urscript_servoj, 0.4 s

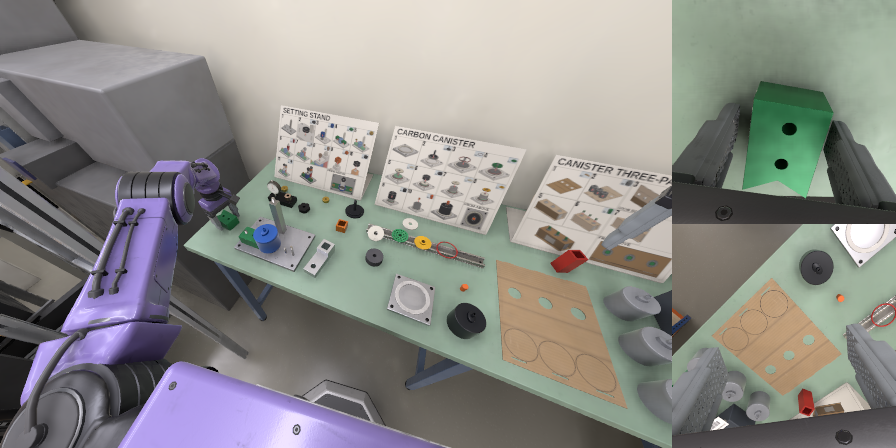R joints 170 68 49 111 64 152 -162, 351 -330 417, 0 0 -100, 64 77 0, 94. L joints 104 26 -17 46 31 -68 55, 571 552 22, 0 0 -100, -95 30 0, 68. Torso joints 815. Base. Camera 126 19 648, 63 16 -76, 24 -97 0
servoj([2.9676, 1.1955, 0.8620, 1.9448, 1.1121, 2.6490, -2.8308]) # right
rq_move(0) # right
servoj([1.8161, 0.4574, -0.2969, 0.7992, 0.5421, -1.1795, 0.9620]) # left
rq_move(71) # left
set_torso([0.815])
set_base([0.000, 0.000, 0.0000])

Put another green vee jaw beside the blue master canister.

servoj([2.9642, 1.1929, 0.8643, 1.9435, 1.1144, 2.6467, -2.8284]) # right
servoj([1.8115, 0.4585, -0.2951, 0.7924, 0.5436, -1.1834, 0.9636]) # left
rq_move(152) # left
